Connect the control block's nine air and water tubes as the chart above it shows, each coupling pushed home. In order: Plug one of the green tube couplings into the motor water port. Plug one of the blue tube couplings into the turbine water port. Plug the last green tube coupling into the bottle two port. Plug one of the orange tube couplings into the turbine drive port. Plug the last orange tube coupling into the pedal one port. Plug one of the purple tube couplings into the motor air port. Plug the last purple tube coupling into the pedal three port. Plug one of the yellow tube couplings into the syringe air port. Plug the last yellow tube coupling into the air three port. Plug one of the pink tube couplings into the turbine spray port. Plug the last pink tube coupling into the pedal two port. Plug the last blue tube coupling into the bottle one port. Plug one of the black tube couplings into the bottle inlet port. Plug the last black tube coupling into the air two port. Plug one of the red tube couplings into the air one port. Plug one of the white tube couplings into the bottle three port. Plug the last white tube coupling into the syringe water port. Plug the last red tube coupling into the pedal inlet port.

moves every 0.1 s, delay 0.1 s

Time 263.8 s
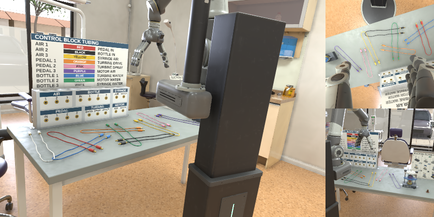C513 R483512562500600500410500457152t500408676i530590678m500590678r470590678e533401488

hold
R500501500
R500505500e500505500
R500511500e500512500
R500516500e500517499
R500519500e500519500
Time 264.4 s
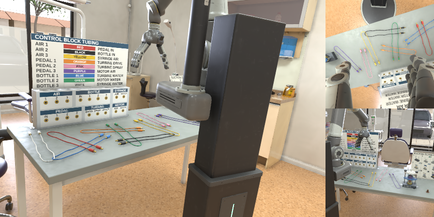C513 R484515562500600500410500457152t500408676i530590678m500590678r470590678e533405488

R500523500e500520502
R500525500e499520502
R500522500e499520501
R500519500e500520500
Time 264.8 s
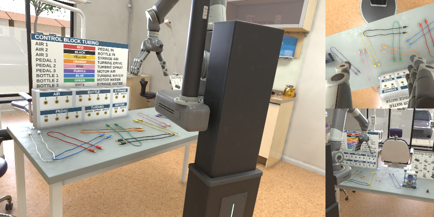C513 R483527562500600500410500457152t500408676i530590678m500590678r470590678e533414489

R501519500e500520500
R500519500e500520499
R500519500e500520499
R500520500e500520500
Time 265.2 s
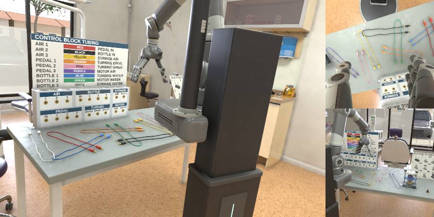C513 R483536562500600500410500457152t500408676i530590678m500590678r470590678e533423489

R500520500e500520500
R500520500e500520500
R500520500e500520500
R500520500e500520500
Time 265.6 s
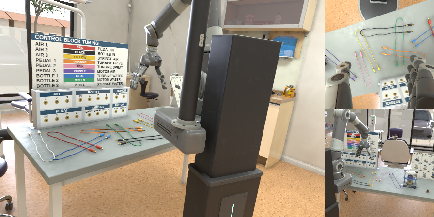C513 R483545562500600500410500457152t500408676i530590678m500590678r470590678e533432489

R501520500e501520500
R501519500e501520499
R500519500e500520499
R499520500e500520500
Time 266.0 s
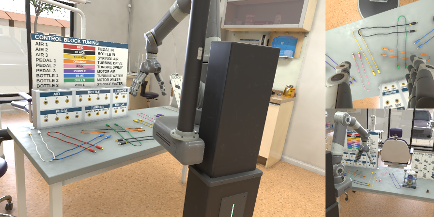C513 R484554562500600500410500457152t500408676i530590678m500590678r470590678e533441489

R500520500e500520500
R500520500e500520500
R500517499e500520499
R500512500e501519497
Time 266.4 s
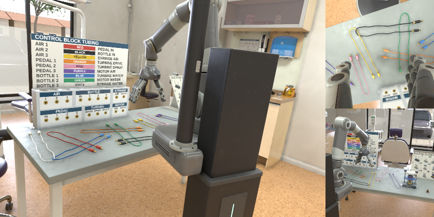C513 R483562562500600500410500457152t500408676i530590678m500590678r470590678e533450489

R500507500e501512498
hold
hold
hold
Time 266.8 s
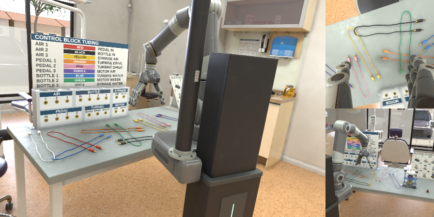C513 R483564562500600500410500457152t500408676i530590678m500590678r470590678e533453488

hold
hold
B498500500
B487500500
B473500500
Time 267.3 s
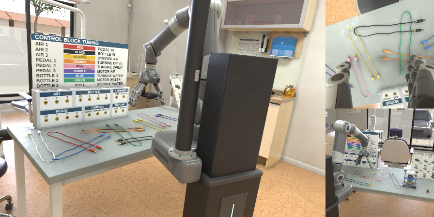C513 R484564562500600500410500457152t500408676i530590678m500590678r470590678e534453486

B463500500
B463500500
B474500500
hold
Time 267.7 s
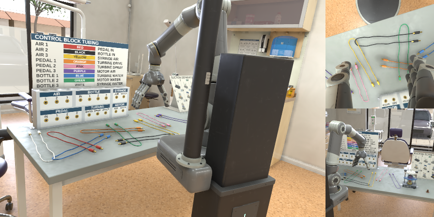C513 R491564547500600500410500457152t500408676i530590678m500590678r470590678e540453473

hold
hold
hold
hold
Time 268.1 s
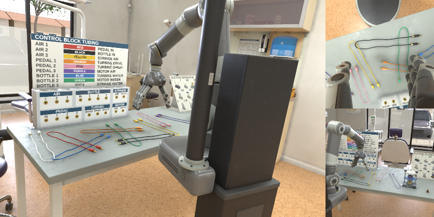C513 R491564547500600500410500457152t500408676i530590678m500590678r470590678e541453473

Ri500504499r500504499
Ri500514494r500514494
Ri500522488r500522488
Ri500521488r500521488
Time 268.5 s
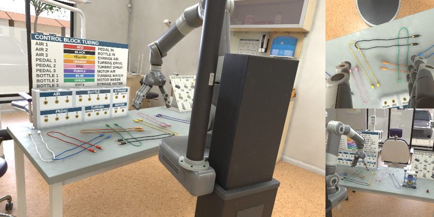C513 R491564547500600500410500457152t500408676i530598675m500590678r470598675e541453473

Ri500516489r500516489
Ri500513490r500513490
Ri500509492r500506495
Ri500510491
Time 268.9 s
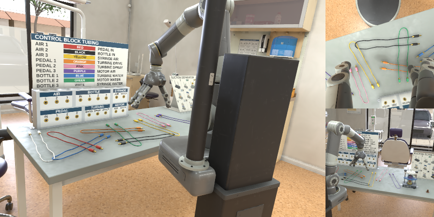C513 R491564547500600500410500457152t500407676i530618663m500590678r470618663e540453473

Rt500502500i500507494m500499500r500507494
R499501500t500510500m500490500
R497501501t500512500m500488500
R494502502501500501500t500511499m500489499
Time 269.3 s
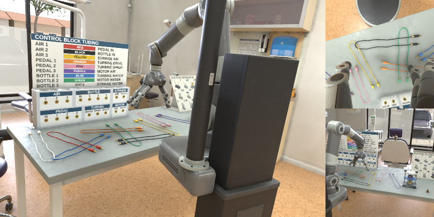C513 R490564547500600500410500457148t500413677i530624658m500584679r470624658e540453473

R492504502502499501500t500509499m500490499
R489505502502499502500t500507500m500489500
R486506504502499502500t500507500m500488500
R485507505503499502500t500507500m500488500
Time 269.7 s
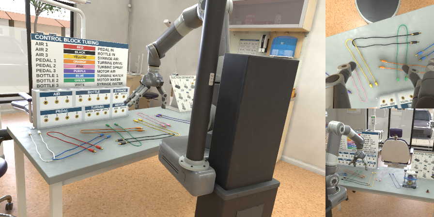C513 R485567549498600503410499456120t500425676i530625657m500568678r470625657e539454475

R484508504503499503500t500507500m500488500
R483507504503499503500t500507500m500488500
R483507504503499503500t500508500m500488500
R483508504503499503500t500509500m500488499
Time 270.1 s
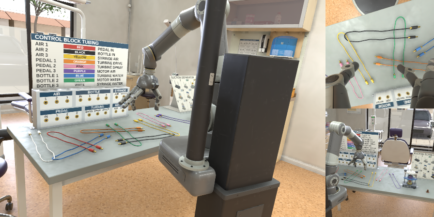C513 R478570550494600506411498455101t500431676i530625657m500556678r470625657e537455478

R484507504504499503500t500509499m500488493
R484507505504499503500t500510500m500488488
R483507504503498502500t500510500m500487484
R483507505503498502500t500510500m500489488
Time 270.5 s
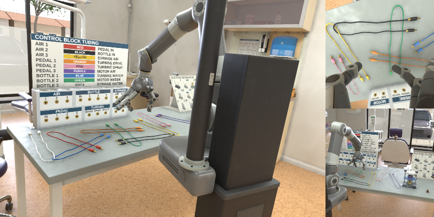C513 R470573552490599511412497453072t500443676i530625657m500537667r470625657e535456481

R484507505503499503500t500509499m500490494
R484507504503499503500t500511492m500490498
R483507504503499503500t500512487m500487499
R483507504503499503500t500512484m500495500
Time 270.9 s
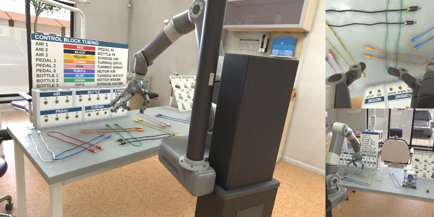C513 R462577554486598515413495451045t500456670i530625657m500525660r470625657e532458485

R484507505503499503500t500512488m500495500
R484507505503499503500t500509493m500497500
R484508504503499503500t500507498
R483507504503499503500t500506500
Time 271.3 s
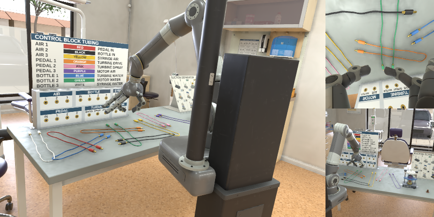C513 R456580556483597518414494450029t500468657i530625657m500520660r470625657e529460488

R483507504503499503500t500505501
R484507505503499503500t500507500
R483507505503499503500
R483507504503499503500t500505500
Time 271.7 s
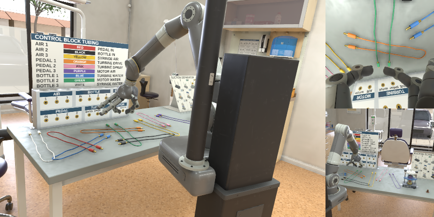C513 R448583558478595522415492448022t500474658i530625657m500519660r470625657e525462491

R484508504503499503500t500501500
R484507504503499503500t500502499i500498501m500495498r500499501
R484507505503499503500t500500499i500499500m500499500r500500499
R483507504503499503500t500504498i500499501m500495498r500498501
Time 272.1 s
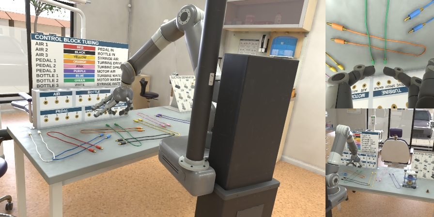C513 R440586560474593526416491447017t500477658i530623658m500517659r470624657e521465493

R484507504503499503500t500502500i500502499m500502501r500501499
R486507504r500505496
R488507504502500502500r500505496
R490508503502500502500r500503497
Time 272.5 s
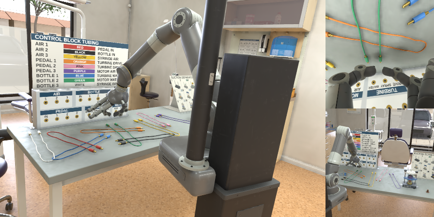C513 R433589562471591528417490446015t500479657i530624658m500517660r470623658e517468495

R493508501502499502500
R497507501i500502498r500501499
R499506500r500503497
R499504500
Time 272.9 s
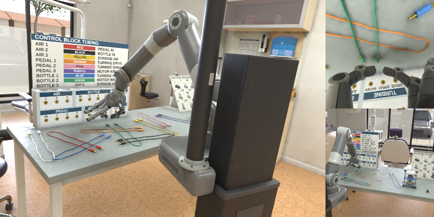C513 R431593563469590530417489445016t500479657i530623658m500518660r470622659e515469496

hold
R500501500
hold
hold
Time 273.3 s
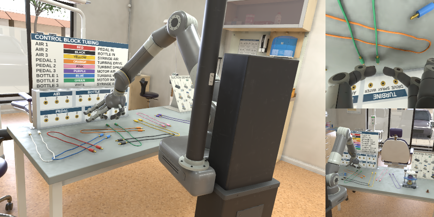C513 R430594563468590530417489445016t500479657i530623659m500518660r470622659e514469497

R501505500r500504496
R501512500500501500500
R500519501
R500522501500501500500
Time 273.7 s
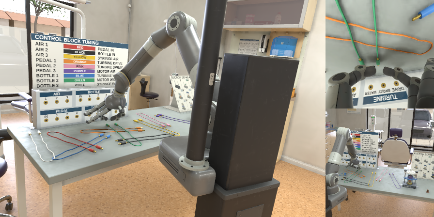C513 R430598563469590530417489446016t500479657i530623659m500518660r470622659e512471498

R500519501
R500515500
R500508500
R500505500
